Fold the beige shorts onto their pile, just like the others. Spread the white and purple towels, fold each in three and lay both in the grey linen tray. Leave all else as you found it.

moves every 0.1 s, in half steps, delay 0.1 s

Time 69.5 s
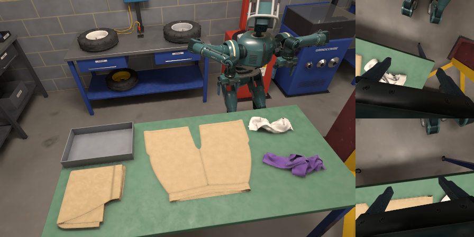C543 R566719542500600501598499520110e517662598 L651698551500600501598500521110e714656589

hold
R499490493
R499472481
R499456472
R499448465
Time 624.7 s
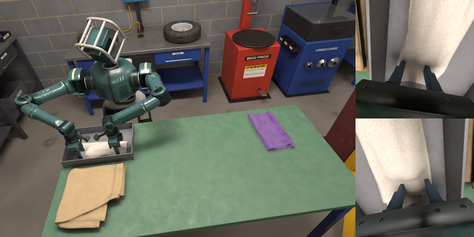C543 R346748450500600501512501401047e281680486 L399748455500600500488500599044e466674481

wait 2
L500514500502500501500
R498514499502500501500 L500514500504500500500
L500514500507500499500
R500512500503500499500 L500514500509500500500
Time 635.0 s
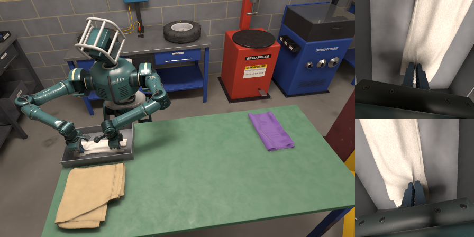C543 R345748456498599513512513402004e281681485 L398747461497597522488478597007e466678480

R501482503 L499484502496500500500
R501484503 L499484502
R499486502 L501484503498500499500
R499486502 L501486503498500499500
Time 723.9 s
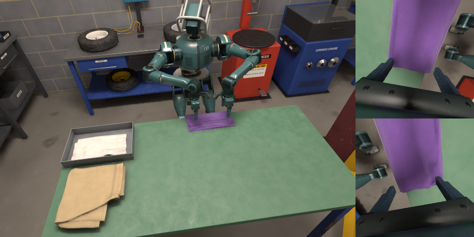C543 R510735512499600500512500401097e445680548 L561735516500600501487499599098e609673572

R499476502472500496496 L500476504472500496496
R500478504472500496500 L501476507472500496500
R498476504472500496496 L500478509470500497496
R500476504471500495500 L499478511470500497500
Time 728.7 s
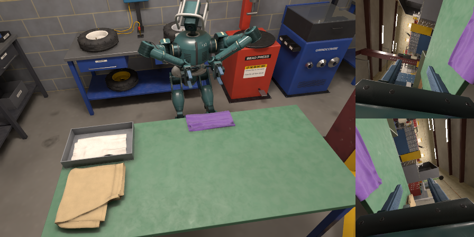C543 R507696539513502401501400498061e440652574 L557696546513502401501600502062e610650601

R500536500e500538500 L500536500e502538501
R500546500e502544496 L500546500e499544497
R500554500e507546495 L500554500e492542493
R500548500e504546497 L500548500e495540497
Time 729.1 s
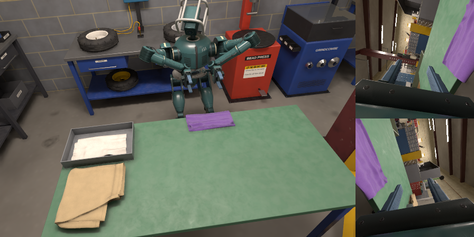C543 R507705539513502401501400498061e441661574 L557705546513502401501600502062e610658601

R500540500e498542499 L500540500e502542501
R500540500e497542501 L500540500e502542501
R500544500e503542499 L500546500e498542499
R500542500e500542500 L500542500e500542500
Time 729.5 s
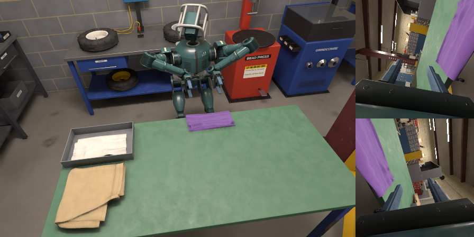C543 R507715539513502401501400498061e441670574 L557715546513502401501600502062e610667600

R500540500e500542500 L500540500e500542500
R500540500e497540501 L500540500e502542501
R500540500e500542500 L500542500e502542501
R500542500e500542500 L500542500e500540500
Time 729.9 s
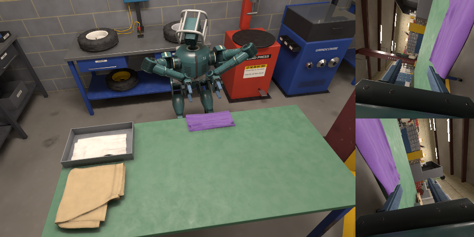C543 R507724539513502401501400498061e441680574 L557724546513501401501600502062e609676600

R500542500e500542500 L500542500e498540499
R500542500e502540501 L500542500e498540499
R500540500e500540500 L500540500e500540500
R500540500e500540500 L500538500e502540501
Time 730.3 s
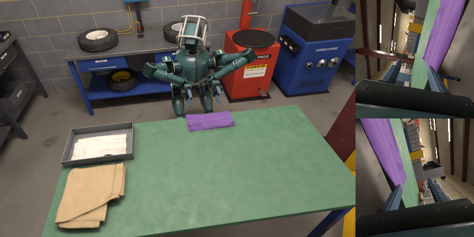C543 R507733539513502401501400498061e441689573 L557733546513502401501600502062e609686600

R500540500e500540500 L500540500e500540500
R500540500e500540500 L500540500e500540500
R500540500e500540500 L500540500e502540501
R500540500e500540500 L500540500e502540501
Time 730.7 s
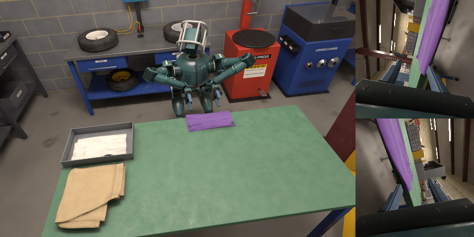C543 R507742539513502401501400498061e441698573 L557742546513502401501600502062e609694600

R500538500e497540501 L500538500e504542502
R500530500e494534506 L500530500e506538506
R500518500e494524506 L500520500e505526507
R500508500
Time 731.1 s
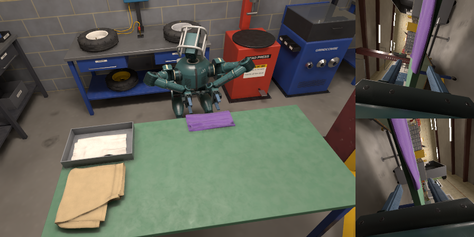C543 R507750539513502401501400498061e441706574 L557750546513502401501600502062e610703601

hold
R500502500
hold
hold
R500502500500500500497 L500502500500500500497
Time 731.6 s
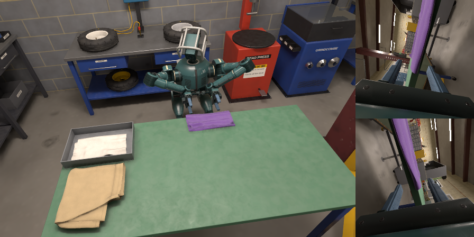C543 R507750539513502401501400498061e440707574 L557750546513502401501600502062e610704601

R501500498 L500502496
R501498494 L502502492e495494502
R500496491 L503502490e492490502
R500498491 L501502489e490490501
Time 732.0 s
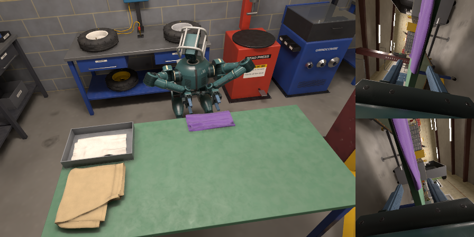C543 R507750539513502401501400498058e440707574 L557750545513502401501600502059e610704601

R500498491498500499500e503492504 L501502489e490490501
R501498489e503488506 L501502489e490490501
R501496489500500500497e502490505 L501500489497500501497e490490501
R500498491500500500500e500492504 L501502489e490490501
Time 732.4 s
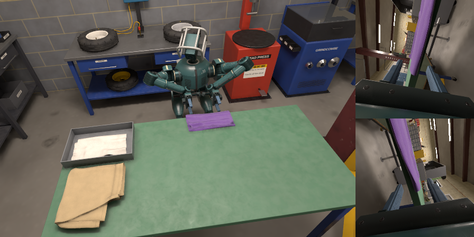C543 R507749536513501401500400499058e440706575 L558750543513501401501600501059e608702602

R500498491e503494504 L501502489e492490502
R501498489e503492504 L501502489e492490502
R501498489e503492504 L504500489e492490502
R500500491e505492503 L503500490e494492503
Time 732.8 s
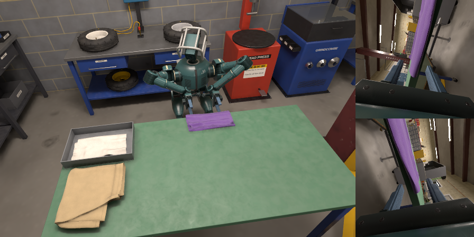C543 R507749534513501401500400499055e440704576 L558751540513500401500600500056e606700602

R501500489498500499500e505494503 L501502489e492494502
R501500489e505494503 L501502489e493494501
R501500489e504494502 L501500489e495494502
R503500490e504494502 L501500489e495496502
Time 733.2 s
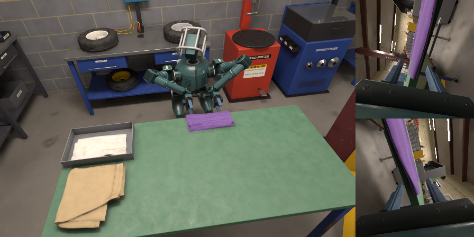C543 R507748532512500401500400500055e442703577 L559751538513500401500600500056e604698603

R503500490e504496502 L502500488e496496500
R501500489e501496503 L502500488e496496500
R500500491e501496503 L501500489e496496500
R500502491e503496504 L501500489e496498500
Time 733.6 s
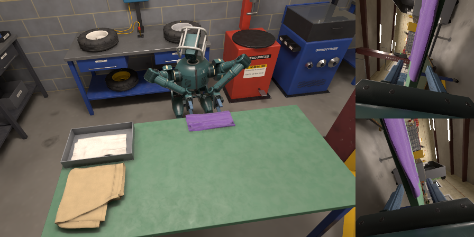C543 R508748530512500401500400500055e442702577 L559751535513500401500600500056e603697603

R501500489e504494502 L501500489e496496500
R501500489500500500497e504496502 L501500489500500500497e494496499
R501500489500500500497e504496502 L500500488500502500497e496496500
R501500489e504496502 L501500489e496498500
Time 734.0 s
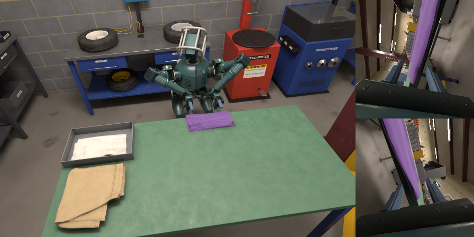C543 R508748527512500401500400500052e443701578 L559751533513500401500600500054e602697603

R501500489e504496502 L501500489e496498500
R503500490e504496502 L501500489e494498499
R503500490e504498502 L501500489e494498499
R502500492e504498502 L500500491e494500499
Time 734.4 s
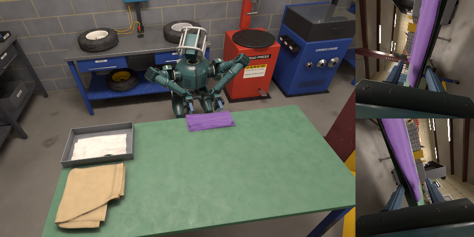C543 R508748525512500401500400500052e444700578 L559751530512500401500600500053e601696603

R501500494e502498501 L500500491e496500498
R500500496e502498501
hold
hold
